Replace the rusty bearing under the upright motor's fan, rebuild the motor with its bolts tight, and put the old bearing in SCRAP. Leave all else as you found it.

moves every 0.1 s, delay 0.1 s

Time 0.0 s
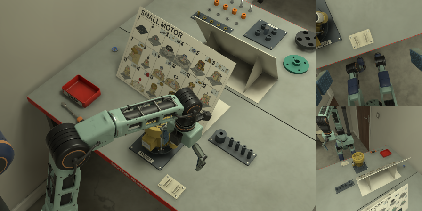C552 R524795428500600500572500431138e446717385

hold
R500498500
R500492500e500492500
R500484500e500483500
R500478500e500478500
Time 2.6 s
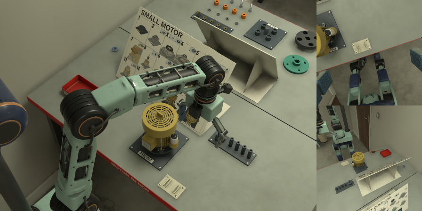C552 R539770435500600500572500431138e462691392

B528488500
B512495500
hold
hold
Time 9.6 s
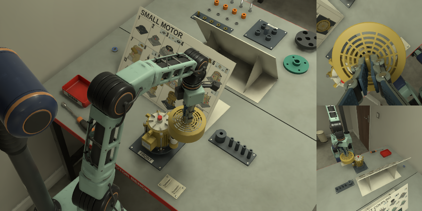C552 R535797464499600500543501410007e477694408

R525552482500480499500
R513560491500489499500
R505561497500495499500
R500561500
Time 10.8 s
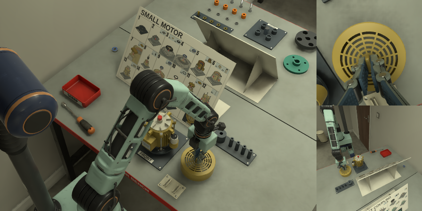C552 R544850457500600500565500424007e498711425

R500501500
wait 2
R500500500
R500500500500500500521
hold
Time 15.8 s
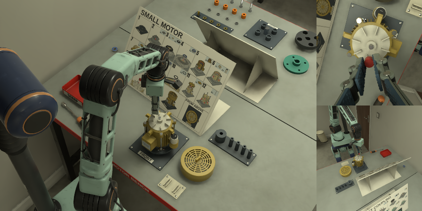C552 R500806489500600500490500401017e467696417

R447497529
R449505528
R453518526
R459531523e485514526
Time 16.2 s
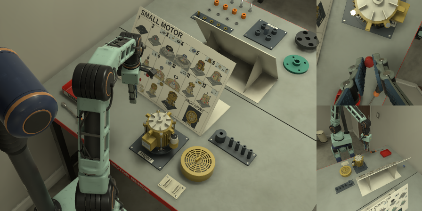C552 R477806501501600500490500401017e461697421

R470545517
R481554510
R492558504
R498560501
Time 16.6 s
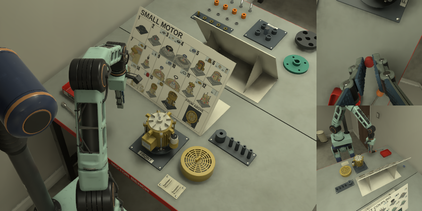C552 R465826507500600499490499401017e456705434

R500560501
R501558500
R501548499
R501535499
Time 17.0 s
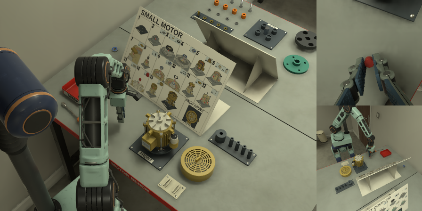C552 R465854508500600499490499401017e456718449

R501520500
R500512500
R500508500
R500507500
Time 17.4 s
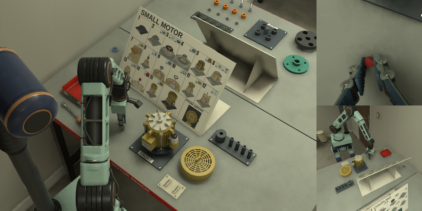C552 R465861507500600500490500401017e457722452

hold
hold
R500501500
hold
R500502500
R500503500
R500504500
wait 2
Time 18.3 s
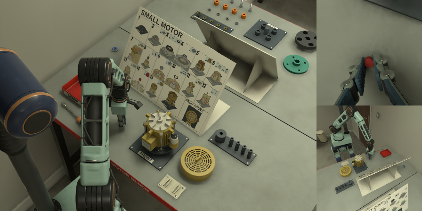C552 R465862507500600500490500401017e457722452

R500502500
R500500500500500500517
hold
hold
hold
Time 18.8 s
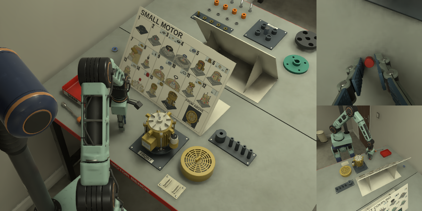C552 R465862507500600500490500401031e457722452

R500498500
R500488500
R500476500500500500540
R500460500500500500540
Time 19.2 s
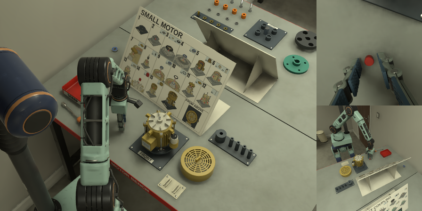C552 R465858508500600500490500401034e457721451

R500448499500500500540
R501442499499500500540
R501441499499500500540
R503441499499498500534
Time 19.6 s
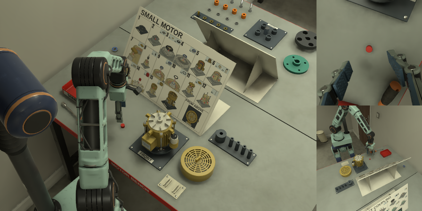C552 R466836507500600501490501401078e456710441

R508441496499495500500
R519446490499489500500
R530454484500483500500
R541468478500476500500
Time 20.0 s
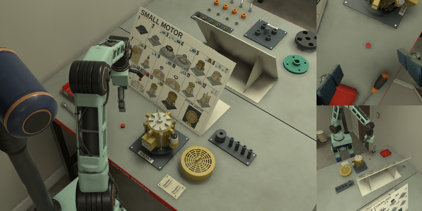C552 R471811505500600501502501400104e457701428

R549481473499470500500
R553494471499467499500
R552503472499466499500
R547514474499464500500
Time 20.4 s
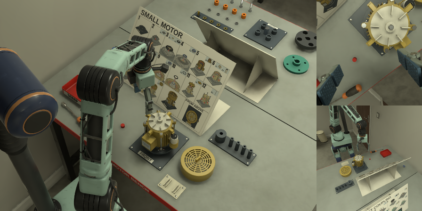C552 R492805493500600501545501411104e465696417

R538524479499465500500
R523530487499477499500
R507530496500492499500
R500526500
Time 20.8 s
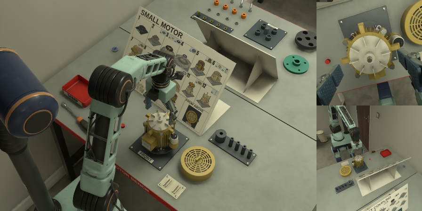C552 R506816485500600500577500436104e473698419

R500520500500500500460
R500510501500500500460
R499503500500501500460
R499500500500501499460
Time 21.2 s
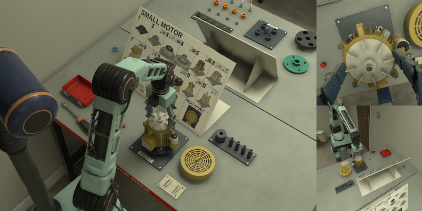C552 R506822485500600500577500436088e474699422

R500499500500500500490
R500500500500500500490
R500500500500500500490
hold
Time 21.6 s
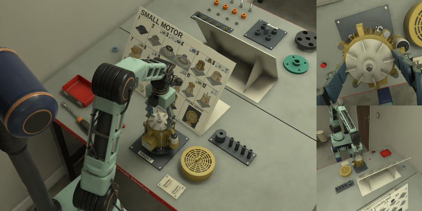C552 R506822485500600500576500436087e474699421

hold
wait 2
R500492500
R500484500
R500476500
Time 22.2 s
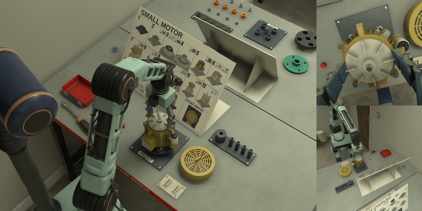C552 R506822485500600500576500436087e473699421

R501477498
R508475491500504500500
R517472480500508500500
R527478465500510500500
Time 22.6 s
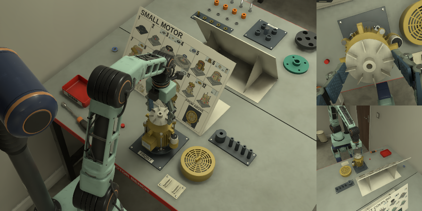C552 R508809483500600500574500433087e471695413

R536487455499511500500
R541494450499510501500
R542499450499510500500
R542500449500510500500
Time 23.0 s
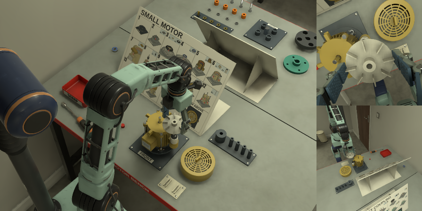C552 R521804466499600500564501423087e472693405

R540500450499510500500
R541501450499510500500
R542504450499509499500
R539513453500509499500
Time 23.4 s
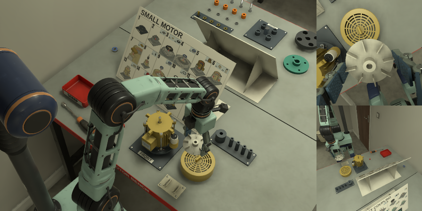C552 R540804444499600500552501414087e475692400

R537525455499509499500
R529540466499507499500
R519552478500504499500
R510561488500502499500
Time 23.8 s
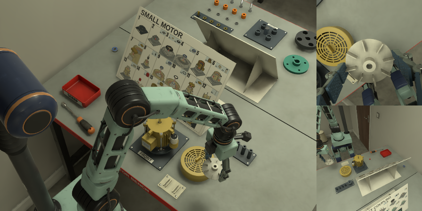C552 R555815425499600500541501409087e485695402

R503565495
R500564500
R499564501
R500553502500500499500
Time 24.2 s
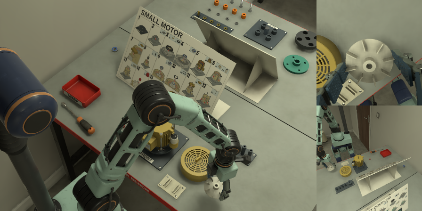C552 R558842421499600500539500408087e501705410

R499539502
R499523502
R500512501
R500508501
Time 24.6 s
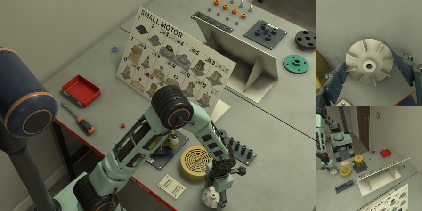C552 R558861422500600500539500408087e513715414

R499507501
R499505500
hold
hold
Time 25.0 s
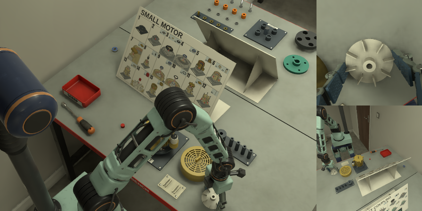C552 R558863422500600500539500408087e514716414

R500501500
R500500500499500500517
hold
hold
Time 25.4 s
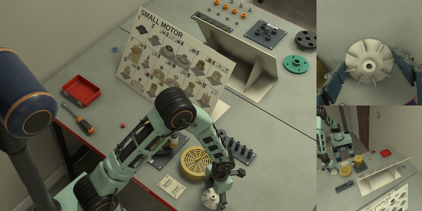C552 R558863422500600500539500408099e514716414

hold
R499498500
R499488500
R500475500500500500460
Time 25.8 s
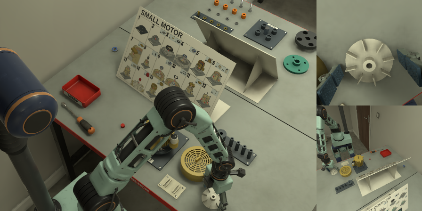C552 R558862422500600499539499408104e513716415

R500458500500500500460
R500444500500500500460
R499437501500500500460
R497435502500502501460
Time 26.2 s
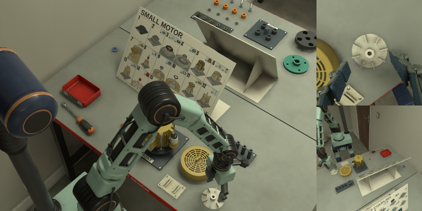C552 R558838422501600500539500408063e498703409

R491438508500508501460
R483442517500516500471
R470455529500526501500
R460469538500534501500
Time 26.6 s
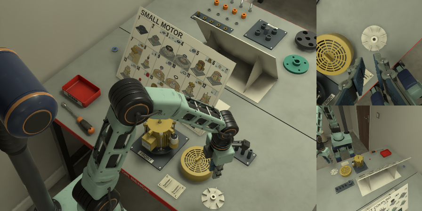C552 R553816427501600501523500403020e485696404

R454484544499540501500
R452494546499542501500
R452499546500542501500
R451501546501542501500
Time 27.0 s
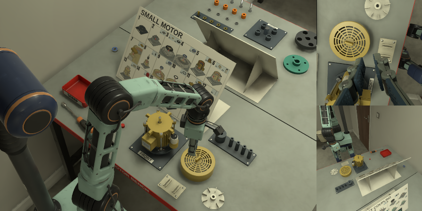C552 R533809446501600499465500406020e473692402

R452502546501543501500
R453505545501544501500
R462509537500540501500e488504519
R474512526500532500500
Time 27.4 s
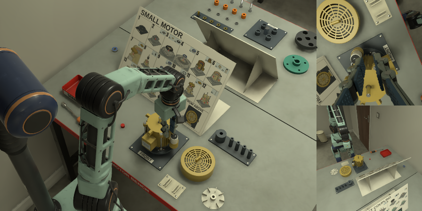C552 R512811466501600500417500445020e467692406

R486509514501519500500
R496504504
R500500499501501501500
hold
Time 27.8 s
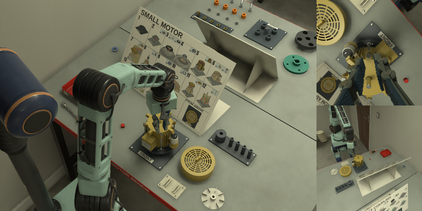C552 R507814471501600500406501466020e464694411

R500501500
R501506500
R501512500
R501514500
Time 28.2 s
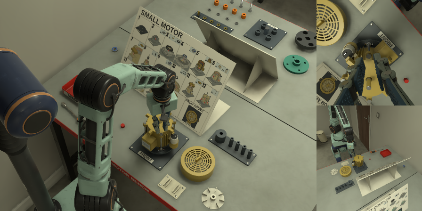C552 R507816471500600500406500466020e465694412

R500514499
R500512499
R500509499
R500505500
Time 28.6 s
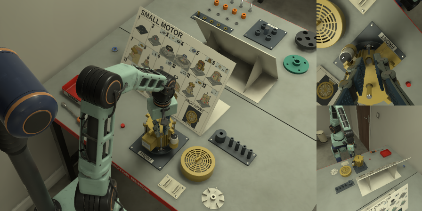C552 R507821470500600500406500466020e466695415

hold
hold
R500500500500500500480
hold
hold
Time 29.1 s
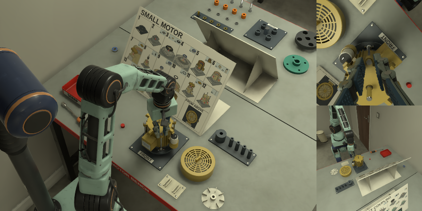C552 R507822470500600500406500466020e466695416

hold
hold
R500500500
hold
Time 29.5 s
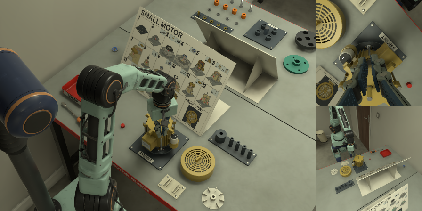C552 R507822471500600500406500466009e466695416

hold
R500500500500476500500
R500500500500451500500
R500500500500441500500
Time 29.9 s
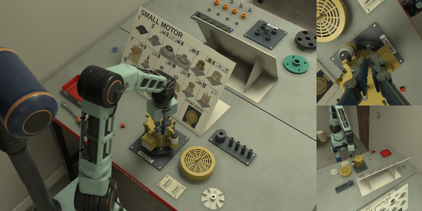C552 R507822470500600500417500444009e466695416

R500500500500441500500
R500500500500441500500
R500500500500442500500
R499500500500441500500
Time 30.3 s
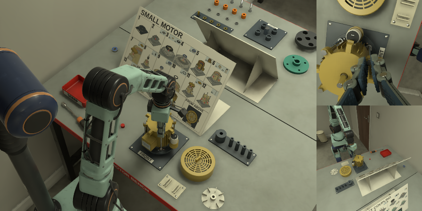C552 R507822470500600500490500400009e470695414

R499500500500441500500
R499500500500442500500
R500500500500442500500
R500500500500441500500
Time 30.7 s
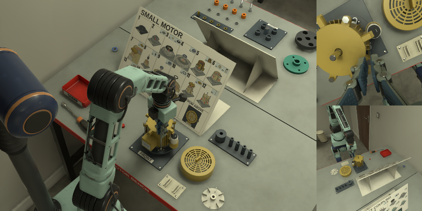C552 R507822470500600500578500438009e473695411

R499500500499442500500
R499500500499440500500
R499500500500440500500
R500500500500440500500
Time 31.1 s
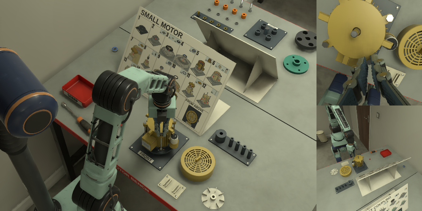C552 R507822471500600500599500510009e476695410

R500500500500442500500
R499500500500442500500
R499500500500442500500
R499500501500440500500
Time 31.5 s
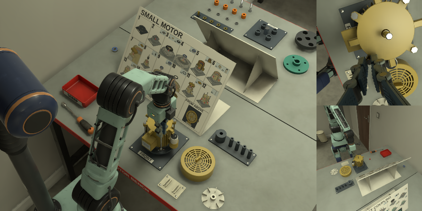C552 R507822470500600500557500582009e479695408

R499500501500440500500
R499500501500441500500
R499500501500445500510
R499500501500465500507
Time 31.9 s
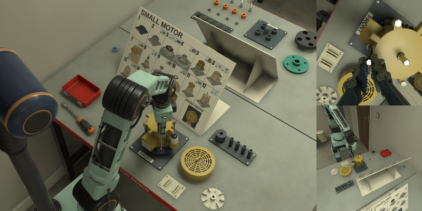C552 R507822470500600500463500593010e483696406

R499500501500488500500
hold
R501500499
hold
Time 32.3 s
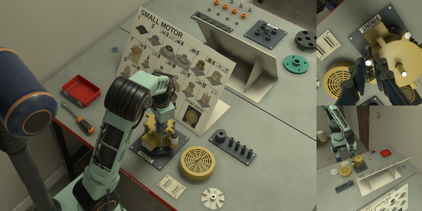C552 R507822471500600500453500588016e483696406

hold
hold
R500500500500524500500
R500500500500548500500
R500500501500558500500
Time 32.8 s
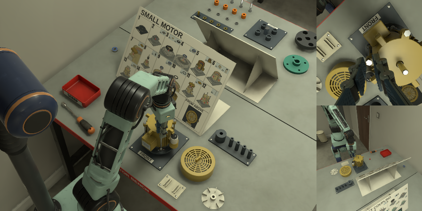C552 R507822470500600500465500594016e483696406

R500500501500559500500
R500500500500558500500
R500500500500559500500
R500500500500559500500
